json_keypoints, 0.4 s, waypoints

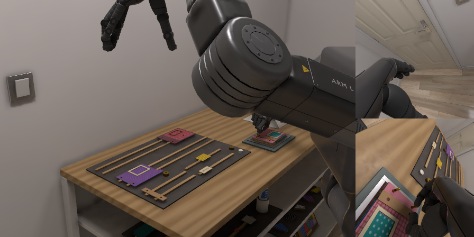R 109 -682 48, 19 -14 -97, 57 82 0, 4, tips 17 33 106, 18 61 107, 6 43 73, -10 40 64, -21 39 58. L 465 82 531, 0 0 -100, -100 0 0, 96, tips 15 12 123, 21 -106 124, 4 -106 125, -13 -107 122, -28 -104 102. Base. Camera 332 787 646, 8 -93 -35, -100 -9 0
{"right": {"points": [86.0, -666.3, 164.8, 101.8, -692.4, 48.1, 115.5, -672.6, 48.0], "thumb": [17.3, 32.9, 105.7], "index": [18.1, 60.8, 106.9], "middle": [6.3, 43.2, 72.8], "ring": [-10.0, 39.9, 64.2], "little": [-21.2, 38.8, 58.1]}, "left": {"points": [465.3, 82.0, 651.2, 407.1, 81.9, 531.3, 523.1, 82.0, 531.2], "thumb": [15.1, 12.0, 123.1], "index": [21.1, -105.7, 124.2], "middle": [4.0, -106.2, 125.3], "ring": [-12.5, -106.9, 121.5], "little": [-28.1, -104.4, 102.2]}, "base": [0.0, 0.0, 0.000]}

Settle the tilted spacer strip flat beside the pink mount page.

{"right": {"points": [106.0, -679.9, 156.5, 97.9, -695.7, 36.5, 116.2, -665.7, 36.5], "thumb": [17.3, 25.5, 107.1], "index": [17.0, 68.3, 107.7], "middle": [6.1, 43.3, 73.7], "ring": [-10.1, 40.1, 65.2], "little": [-21.1, 38.9, 59.1]}, "left": {"points": [466.2, 81.5, 650.9, 408.0, 81.3, 531.0, 524.0, 81.4, 530.8]}, "base": [0.1, 0.0, 0.000]}
